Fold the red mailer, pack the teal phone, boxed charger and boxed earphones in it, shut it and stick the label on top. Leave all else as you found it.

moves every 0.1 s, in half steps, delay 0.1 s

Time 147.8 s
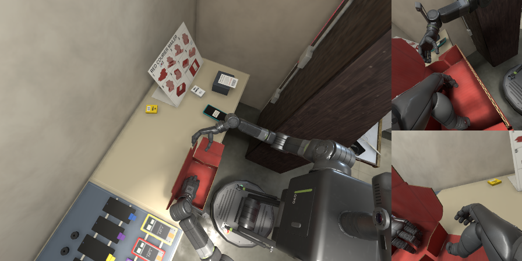C567 R509736327465553422408496539057t515511624i521583625m504583625r488583621l472586610e618730330 L499749270504600500467501406080t516501624i521410626m503402624r487407622l472406607e529723189

R552496544555494532500
R553496538569494539500
R555500530580492547500e578508471
R556502526587490553500e576510459
R555504522585488555500e566512448
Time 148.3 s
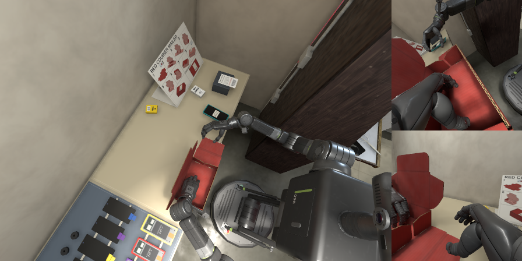C567 R522736338448572454415452520057t515511624i521583625m504583625r488583621l472586610e635729330 L499749270504600500467501406080t516501624i521410626m503402624r487407622l472406607e529723189

R553504519583486552500e553512442
R552506517577484551500e534516434
R554508515573482550500
R554510515564480546500
R552510515553478540500
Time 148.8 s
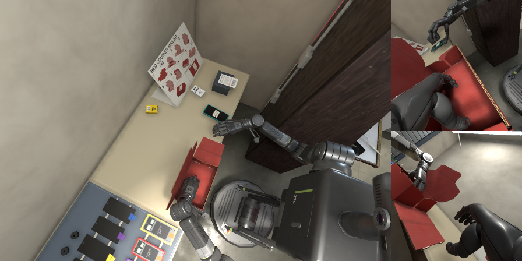C567 R535736344421561491444423469057t515511624i521583625m504583625r488583621l472586610e646733316 L499749270504600500467501406080t516501624i521410626m503402624r487407622l472406607e529722189

R548522514535472530500
R547536512518466520500
R543564509503462513500
R540588506494462509500
R528576502491472506500
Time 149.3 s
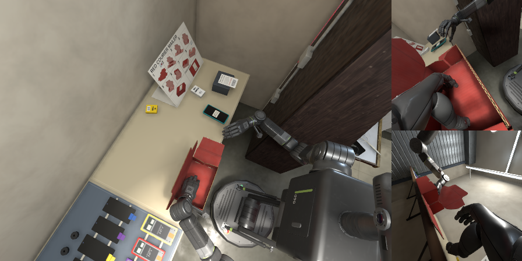C567 R547744346413545481472422444056t515512624i521583625m504583625r488583621l472586610e645733315 L499749270504600500467501406079t516501624i521410626m503402624r487407622l472406607e529722189

hold
R496510499498494500500
hold
hold
hold
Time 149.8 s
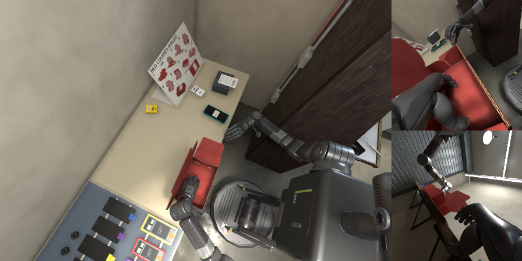C567 R550752346414542471480420444057t515511624i521583625m504583625r488583621l472586610e640733320 L499749270504600500467501406079t516501624i521410626m503402624r487407622l472406607e529723189

R495524497
R493548494
R490560488
R488552481
R483532466
R479508455
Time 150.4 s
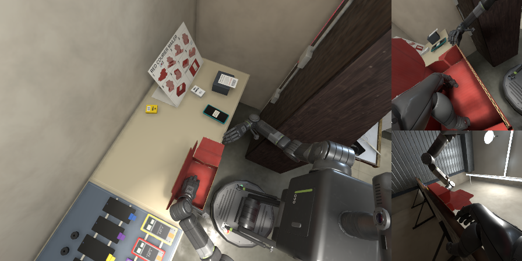C567 R549762343414542471480420444057t515511624i521583625m504583625r488584621l472586610e636734318 L499749270504600500467501406080t516501624i521410626m503402624r487407622l472406607e529723189

R480468459503496496500e523502480
R483432474503494495500
R480412479502488488500m501506501
R472412476501486484500m501508502
R463418474502484482500m501507502
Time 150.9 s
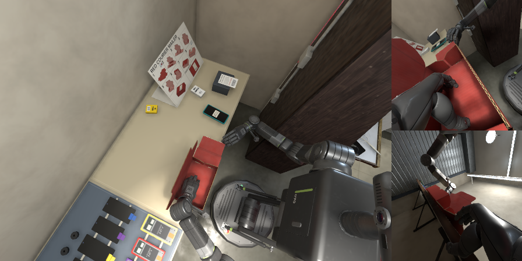C567 R546753337416545469479421442054t515511624i521581625m503578624r488584621l472586610e641734316 L499749270504600500467501406079t516501624i521411626m503403624r487407622l472406607e529723189

R457422473502484482500m501506502
R449428469501484484500m501505501
R444432464501486486500
R442442457501486486500m499501500
R443452451503486486500e460490535 L502532492
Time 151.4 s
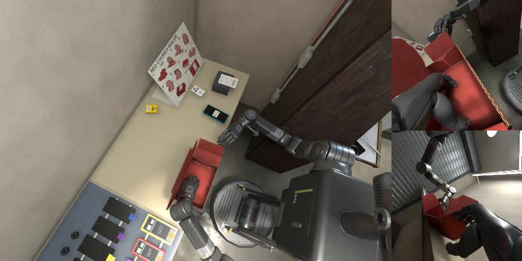C567 R536734329429556458477425439059t515510624i521583625m505586626r488584621l472586610e635731326 L499749270504600500467501406080t516501624i521410626m503402624r487407622l472406607e529722189

R442460447501484488500m499499500
R441466443501482488500
R437476438502482488500m500498500
R438488436505484487500m500498499
R438502436513486486500
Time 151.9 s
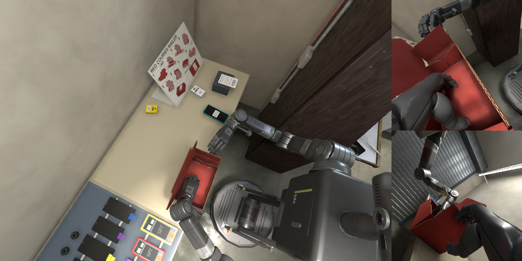C567 R523726315441564450478428434058t515510624i521582625m504585626r488584621l472586610e621729332 L499749270503600500467501406080t516501624i521410626m503402624r487407622l472406607e529723189

R439514440521488486500
R445526450535492487500
R455534462547500489500t500503500i500499500m500497500r500497500l500498500
R470534477556506495500t500505500i500498500m500499500l500497500
R480532488557510500500t501512499i500493500m500497500r500496500l500496500
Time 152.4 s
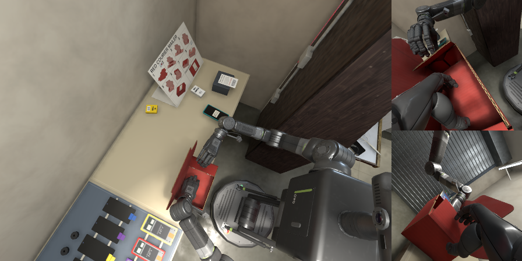C567 R511731303452580465476450417056t515512624i521582625m504582625r488582621l472584610e609726335 L499749270503600500467501406080t516501624i521410626m503402624r487407622l472406607e529723188

R489526496556510508500t501523496i499486498m500495499
R492522498552510513500t502525495i499484498m500492499r500496500l500496500
R496518501544510515500t501521495i500485498m500492499r500494500l500494500
R496516497533510517500t501516496i500490499
R496514497525510516500t500510498i500494499m500499500
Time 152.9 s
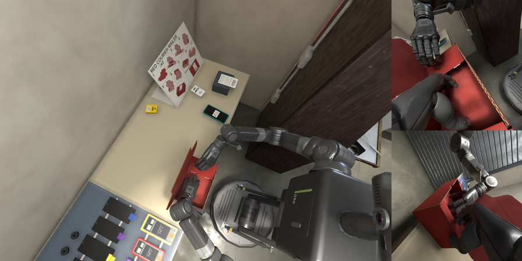C567 R510736304445583502471483406029t516529622i520571624m504574624r488577622l472578610e611725337 L499749270503600500467501406080t516500624i521410626m503402624r487407622l472406607e529723188

R496514497523510517500t501514496i500489498m500495499r500494500l500495500
R496518499523512517500m500495500r500494500l500494500
R496522501525516519500t502516495i500488497m500494499r500494500l500494500
R493532505530522525500t503516495i500490498
R488540508533524527500t504519493i500488497m500496499r500497500l500497500
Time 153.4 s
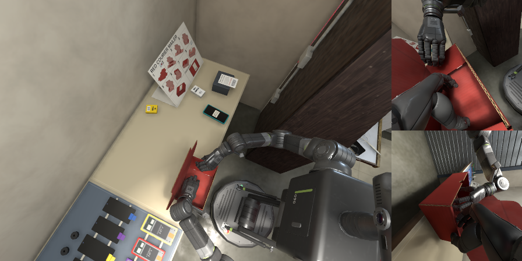C567 R510738305433570527462499408017t514534621i521565624m504567623r488568622l472570610e619729331 L499749270503600500467501406080t516500624i521410626m503402624r487407622l472406607e529723189

R489534504525518519500t505521492i500488497m500496499
R493526505t505521491i499487496
R492522507504504499500t505523490i500486496m500497500
Rt505527488i500483495m500495499r500497500l500496500
Rr500496500
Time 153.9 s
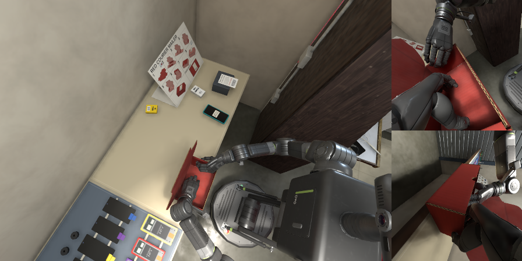C567 R509740306428556542452505412012t514536621i520564623m504562622r488565621l472567610e623732325 L499749270503600500467501405080t516500624i521410626m503401624r487407622l472406607e528722189

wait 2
R492520507
hold
R492518507
hold
R492516507
R494514507
R494510507
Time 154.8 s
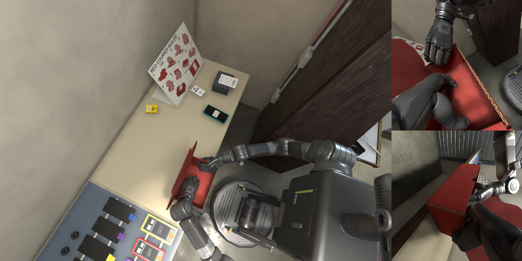C567 R509739305429556542452505412011t514536622i521564624m504561622r488561621l472564610e623732325 L499749270503600500467501406080t516500624i521410626m503401624r487407622l472406607e528722189

R494506507
R495502505
R495498505t504528487i499480494m501494499r500499500l500498500
R495496505
R495496505502500498500t503528487i499479493r500498500l500498500
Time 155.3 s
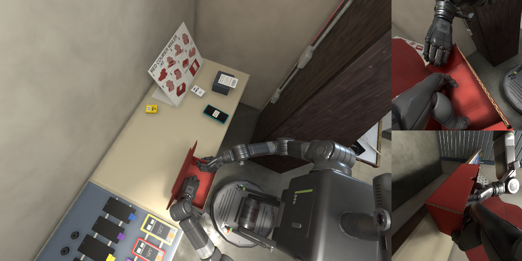C567 R510739306429557542452506412011t515537622i521564625m504561623r488561621l472563610e623732326 L499749270503600500467501406080t516500624i521410626m503401624r487407622l472406607e528723189

hold
hold
hold
R493506505t501524489i498482494m500495498e500504490
R491512506t500520492i498484495m500496499e501506488
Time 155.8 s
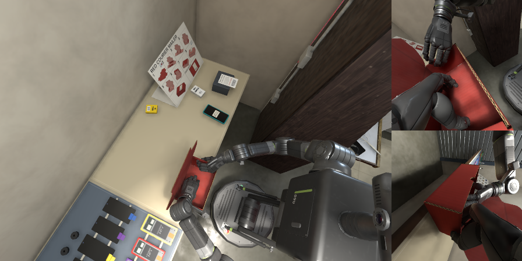C567 R510738306429557542453507412011t516537622i522564625m505561624r488559621l473561610e623732326 L499749270503600500467501406080t516500624i521410626m503401624r487407622l472406607e529723189

R491520506t499517493i498486496m500498499
R488528508t500516494i499487496
R486536509t500515495i500488497m500499500
R483544511t503514495i500489497
R483548513i500490498
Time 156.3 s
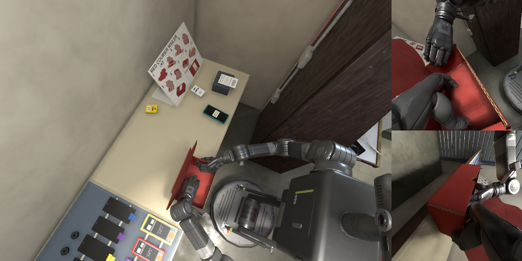C567 R509740305428555542453506412013t512534623i520563625m504560624r488559621l473561610e623733324 L499749270503600500467501405080t515500624i521409626m502401624r487407622l472406607e528723189

R485544513t505515495i500490498m500499500
R491538512m500499500
Rt505515496
hold
hold
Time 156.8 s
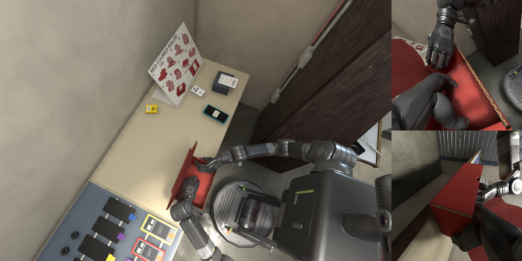C567 R508742305428555542453505412016t511532623i520564625m504561624r488559621l473561610e623733324 L499749270503600500467501405080t516500624i521409626m503401624r487407622l472406607e528722189

hold
R496524511
R500516510t505514496i501490498m500499500
Rt505513496
R498516508
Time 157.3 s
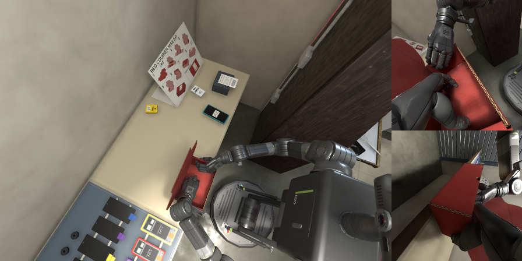C567 R508742305428556542453506412016t512533623i520565626m504562625r488559621l473561610e623733325 L499749270503600500467501406080t516500624i521409626m503401624r487407622l472406607e528722189

Ri500490497
Rt503512496
hold
R498516508t504520493i500485496m500496499
Rt506532486i500479493m500493497
R498514508t507533485i500478493
R499512506i500477492m500492496r500499500l500499500
R499510506
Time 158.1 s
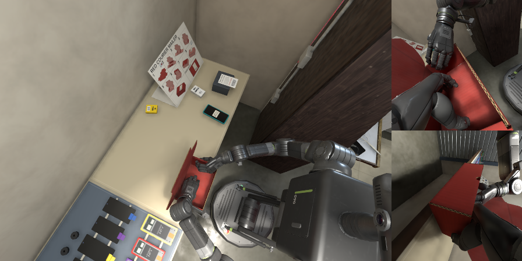C567 R508742306428556542453506412014t513534623i521565626m504562625r488559621l473561610e623733325 L499749270503600500467501406080t516500624i521409626m503401624r487407622l472406607e528723189

R499508506
R501504504
R501500504
R501496504
R502492502t504532484
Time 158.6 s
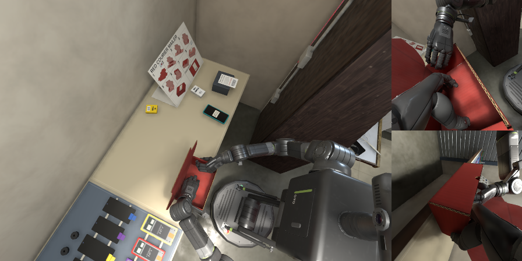C567 R508741306429556542453506412013t514535623i522565626m504561624r488558621l473560610e623733325 L499749270503600500467501406080t516500624i521409626m503401624r487407622l472406607e529723189

R502488502
R500486502
R498486500500500500500t501530485
R498486500t501531485i497477491m501492498r500498500l500498500
Rt500529485m501492498r500495498l500497500
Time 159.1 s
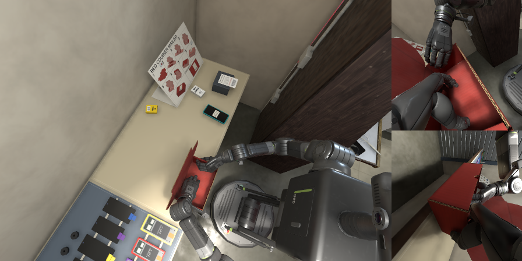C567 R509741307430557543453507412006t516538622i522560625m504559623r488559621l473560610e623732325 L499749270504600500467502406080t516500624i522410626m504402624r487407622l472406607e529723188

Rt499529485i499483493r501493497
R496490497m500492498l500498500
R496492497t498527487i501485495m500494498r501495498
R496498497t497523489i500488496m500495498r500496499
R496504499t496521491i500490496m500496498r500497499
